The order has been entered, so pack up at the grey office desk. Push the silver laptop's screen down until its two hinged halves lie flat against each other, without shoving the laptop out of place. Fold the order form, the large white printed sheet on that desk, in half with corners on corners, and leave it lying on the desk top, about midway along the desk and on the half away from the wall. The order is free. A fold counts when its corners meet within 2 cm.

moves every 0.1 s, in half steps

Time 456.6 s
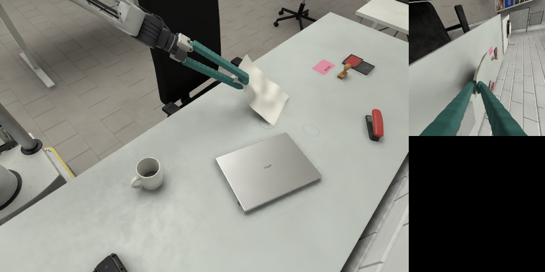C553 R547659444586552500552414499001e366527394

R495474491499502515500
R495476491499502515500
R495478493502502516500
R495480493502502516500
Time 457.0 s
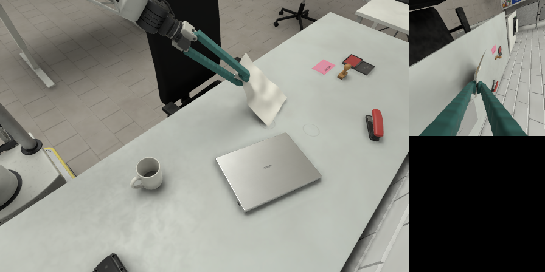C553 R546654442580560499560420498001e364525391

R495478491500502517500
R493478492500502517500
R492476490501502519500
R490474489501502519500
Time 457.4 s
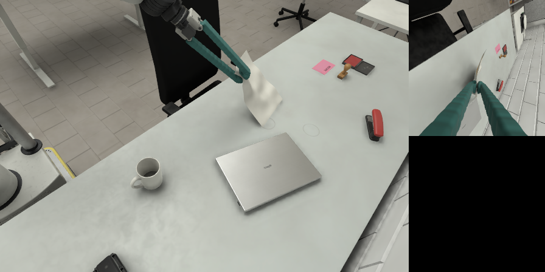C553 R545649441572569498569428497001e363525389

R490472489499504522500
R487466488501504525500
R484458485501504532500
R478450480503502537500
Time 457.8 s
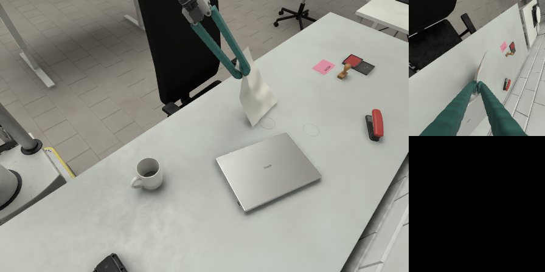C553 R542642438559581497580441495001e367526388

R475448479502502540500
R473448480502504540500
R473448478502506540500
R473454480503512537500
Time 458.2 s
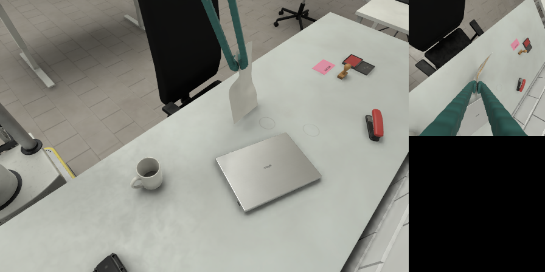C553 R537631434536593498593464492001e379533388

R476462481503520533500
R478472487504528528500
R481480490504532522500
R486488492504536518500
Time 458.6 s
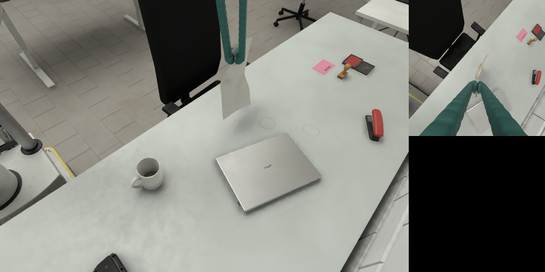C553 R532624432517598498595483475001e395544390

R489490493503538514500
R492494496502540512500
R491496499503540509500
R492500501503538508500
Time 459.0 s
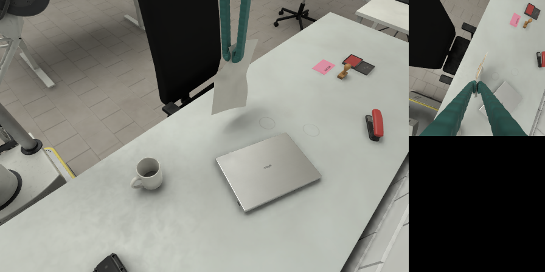C553 R530622432509600498586491450001e403551392

R492498501502538506500
R494500502502538506500
R494498502501540504500
R494498502503540503500
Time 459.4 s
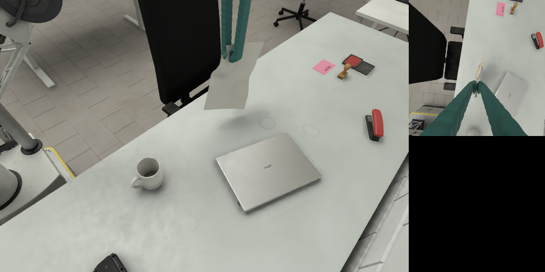C553 R529622432505600498569495428001e407555394

R493500505503538501500
R493500505503538501500
R494500507502538499500
R496500506502538499500
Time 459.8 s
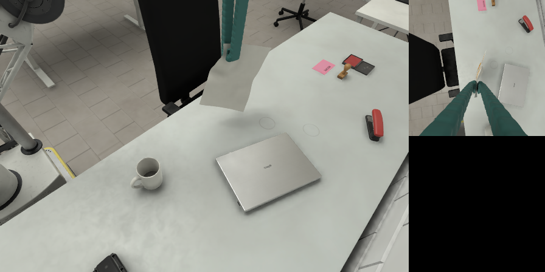C553 R528622433504600498550496413001e407555394

R496500506503538497500
R496502506503538497500
R494500507502538495500
R496500506500538494500
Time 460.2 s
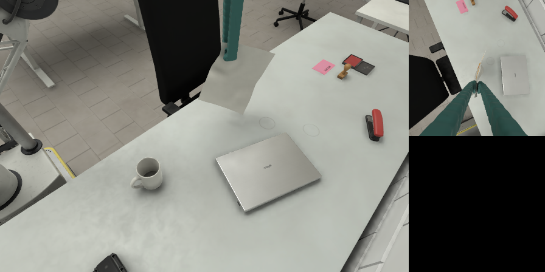C553 R527623435506600498521497402001e404553394

R496498506500538494500
R496502506499536492500
R496502508499536492500
R495500508498536490500
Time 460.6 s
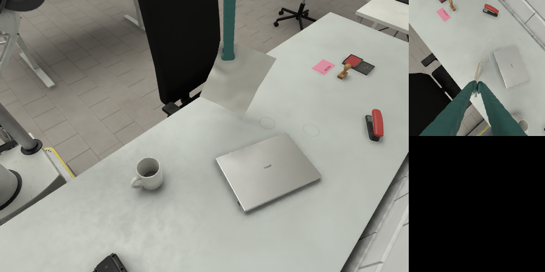C553 R526623436509599496497496400001e399549395

R498502507498538490500
R496502508498538490500
R498502507498536490500
R495502508498536490500
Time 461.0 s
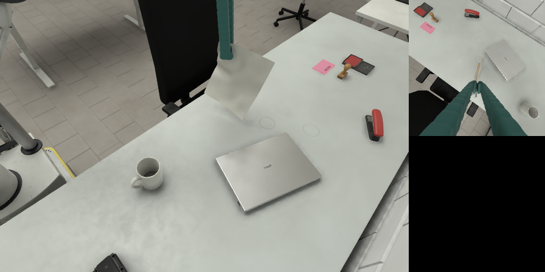C553 R526624438514599491470496405001e395546398

R496502508498536490500
R496504508498536490500
R498504507498538490500
R498502507498536490500
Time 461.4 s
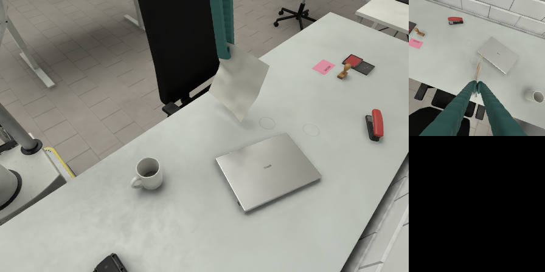C553 R525625440518597485443498418001e391544401

R498502507497530491500
R498502505497522492500
R497502503499514496500
R498500501499508498500
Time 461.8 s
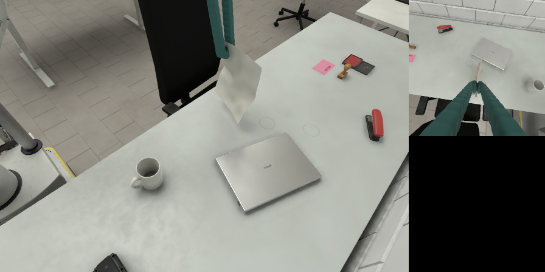C553 R524625441520596480430500428001e390545404

R500500500500504500500
hold
hold
hold
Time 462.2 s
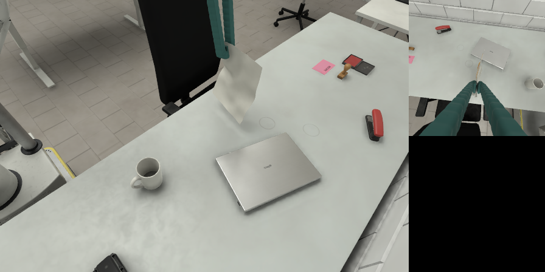C553 R525625441520596480429500430001e391545404

hold
hold
hold
hold
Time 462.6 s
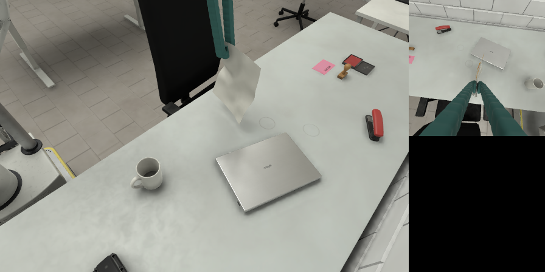C553 R525625441520596480429500430001e391545404

hold
hold
hold
hold
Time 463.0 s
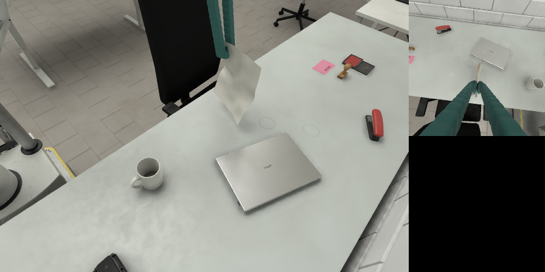C553 R525625441520596480429500430001e391545404

hold
hold
hold
hold
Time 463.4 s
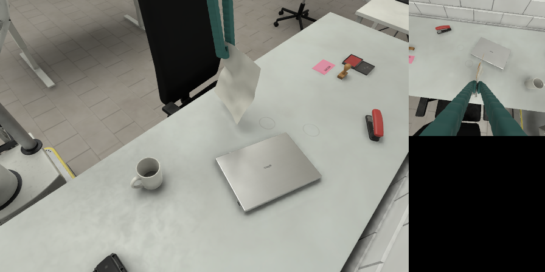C553 R525625441520596480429500430001e391545404

hold
hold
hold
R513516512
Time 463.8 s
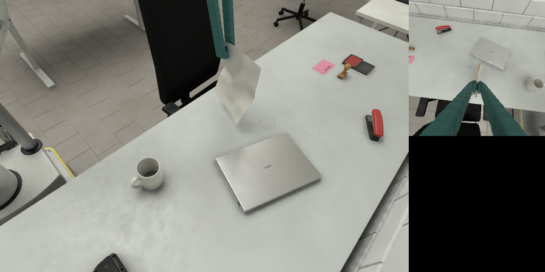C553 R525625441520596480429500430001e391545404

R527534526
R537546538
R540544541
R544540544
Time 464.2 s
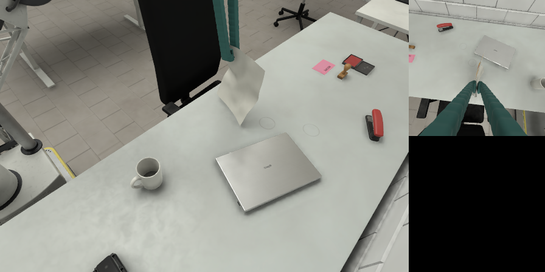C553 R531633448519596480429499430001e399554410

R544538546501500497500
R545536547502500495500
R544538546506500493500
R544542544511500490500
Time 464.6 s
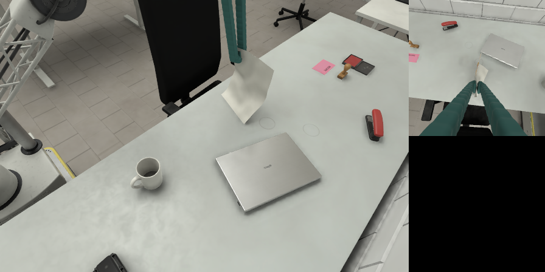C553 R541641457521596481429502430001e408566417

R542544540514500486500
R536544536520498480500
R531548531525498474500
R521542522530498470500
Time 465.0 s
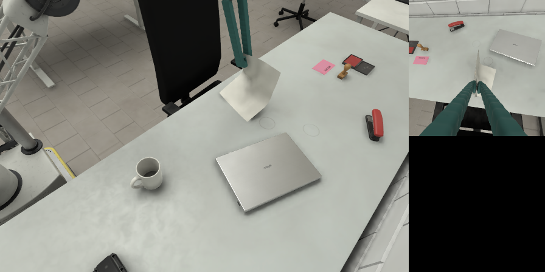C553 R548651464529595488429513431001e403560414

R514540516531498469500
R509536512532498471500
R505530507532498471500
R499522503533498473500
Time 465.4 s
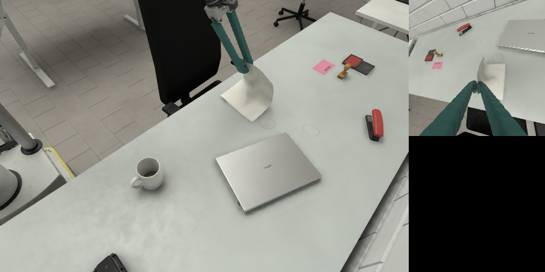C553 R552660468551586508436544437001e387542402

R497520497531498474500
R497518497529498474500
R494514496529500474500
R497510492523500477500
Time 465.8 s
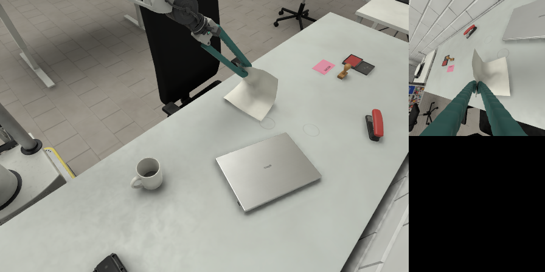C553 R552664468566571525447567448001e378533393

R496508495518500480500
R491506503518498485500
R494508500516500486500
R496510495517502483500
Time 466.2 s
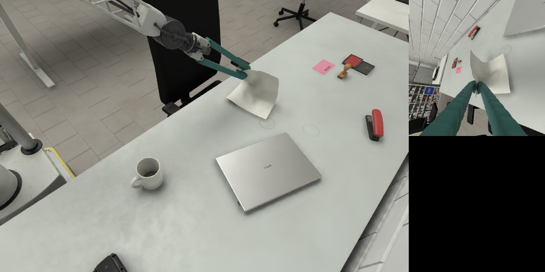C553 R551665468574558534457579457001e376531389

R495510493518502480500
R496508495517500483500
R497504499510498488500
R498502501
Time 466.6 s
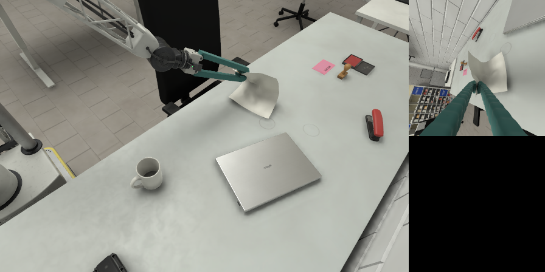C553 R550667467580546539466588467001e378532389

R499500503502500499500
hold
R500498500
hold
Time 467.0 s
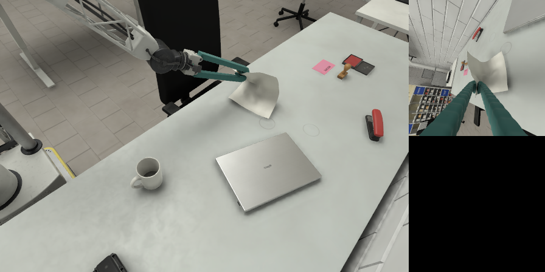C553 R550667467580545539466588467001e378533389

hold
hold
R497506492508498497500
R495512485514496493500
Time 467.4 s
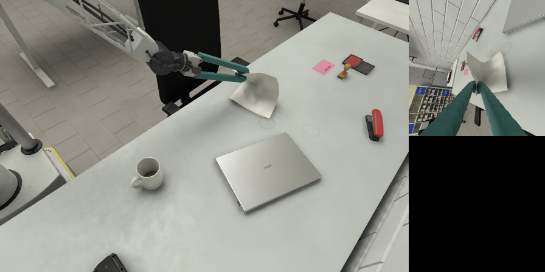C553 R550667466580544540467589468001e379533388

R490520478524492489500
R489522474527490488500
R487526475527490488500
R487526475524490491500
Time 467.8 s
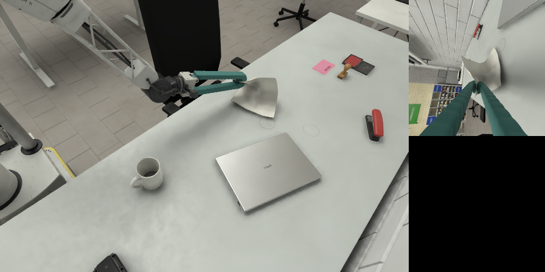C553 R548673461581529551476596484001e388537384

R489528474521490492500
R491528476517492494500
R494528477513494495500
R493524481510494498500
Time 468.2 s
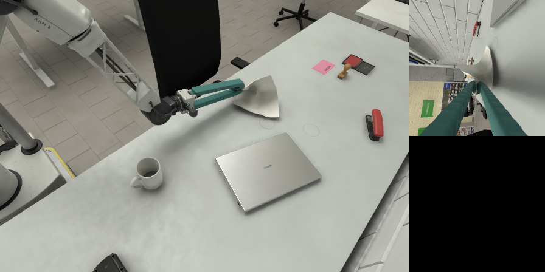C553 R546678456579521558480598493001e399544380

R495514487
hold
R500500500
hold
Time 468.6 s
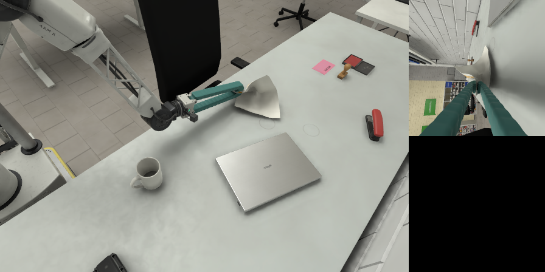C553 R545679455578520559480598494001e401546378

hold
hold
hold
hold
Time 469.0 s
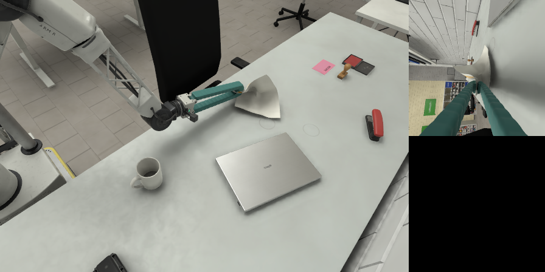C553 R545679455578520559480598494001e401546378

hold
hold
hold
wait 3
R506476511496502499500
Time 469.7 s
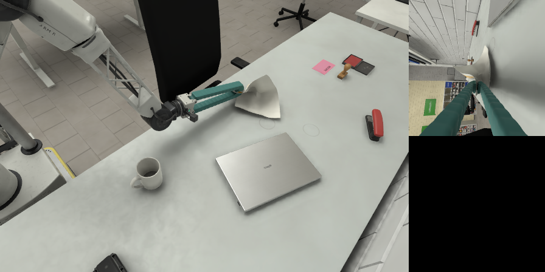C553 R546679455578520559480598494001e401546378

R512452521489506498500
R515432531485510499500
R518426532483512500500
R519420534485512499500
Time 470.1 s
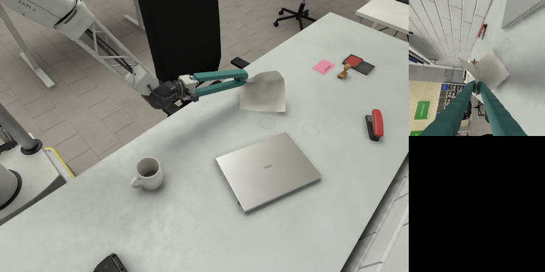C553 R549667461581524553481597486001e390539383

R516418532487510500500
R515418531490508502500
R515416529492506501500
R515418529492504503500
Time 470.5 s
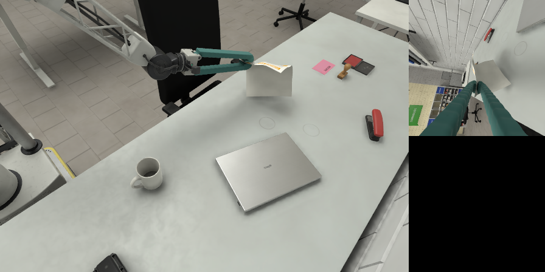C553 R553649468584528546479596479001e378531385

R512418527495502504500
R514418527495502504500
R513422525497502503500
R511440519496502501500
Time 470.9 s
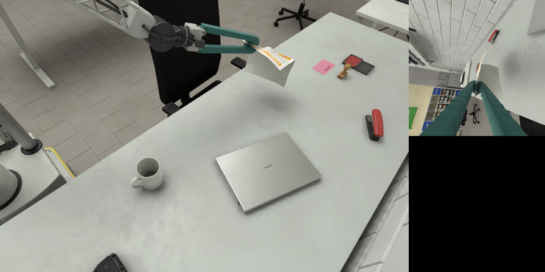C553 R556632474584533544475594477001e370527385

R505456515
R505478507
hold
hold
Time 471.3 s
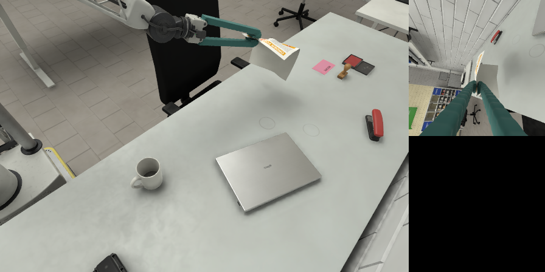C553 R556628476584533544476594476001e368526386

hold
R499498498500502500500
R500498500
hold
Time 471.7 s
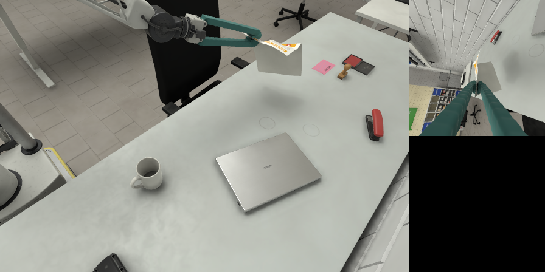C553 R556629475584533543476594476001e367526386

hold
hold
R500500500
hold
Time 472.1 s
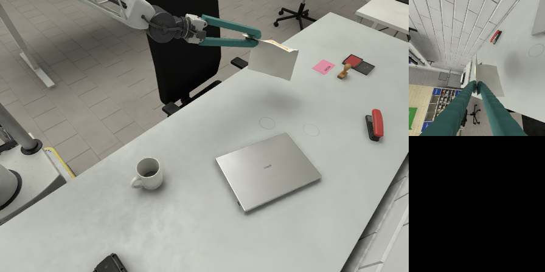C553 R556628475584533543476594476001e368526386

hold
hold
hold
hold
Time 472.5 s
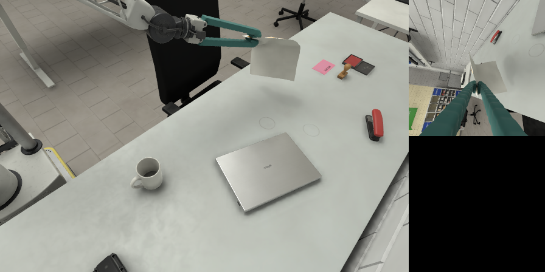C553 R556629475584532543476594476001e368526386

hold
hold
hold
hold
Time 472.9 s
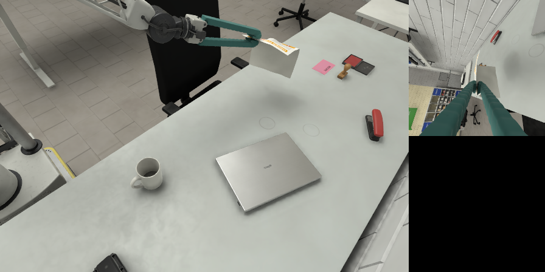C553 R556629475584533543476594476001e368526386

hold
hold
hold
hold
